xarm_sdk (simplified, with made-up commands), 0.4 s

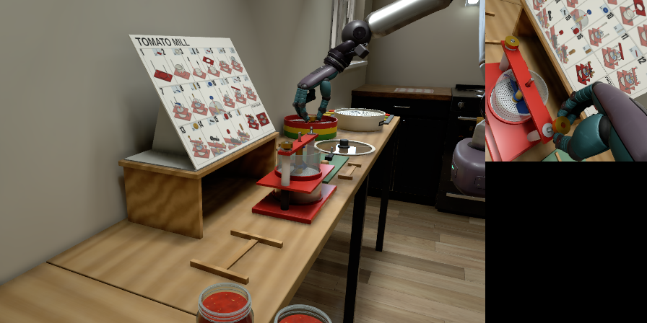R 508 93 213, 0 -1 -100, 81 59 0, 19, tips 16 30 124, 24 65 125, 6 63 125, -10 42 56, -22 42 51. Base. Camera 195 1102 395, 44 -85 -29, -89 -46 0
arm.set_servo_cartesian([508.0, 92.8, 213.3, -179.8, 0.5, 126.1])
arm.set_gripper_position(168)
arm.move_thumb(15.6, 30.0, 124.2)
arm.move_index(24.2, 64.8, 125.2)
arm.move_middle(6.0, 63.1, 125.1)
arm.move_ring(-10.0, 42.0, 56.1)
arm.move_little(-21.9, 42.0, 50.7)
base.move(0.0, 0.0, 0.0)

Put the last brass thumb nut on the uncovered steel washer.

arm.set_servo_cartesian([507.5, 95.2, 212.0, -179.9, 0.1, 126.9])
arm.set_gripper_position(38)
arm.move_thumb(16.5, 46.3, 119.5)
arm.move_index(22.6, 56.8, 123.2)
arm.move_middle(6.2, 55.7, 122.3)
arm.move_ring(-10.4, 41.5, 56.8)
arm.move_little(-21.4, 41.6, 50.9)
base.move(0.0, 0.1, 0.0)
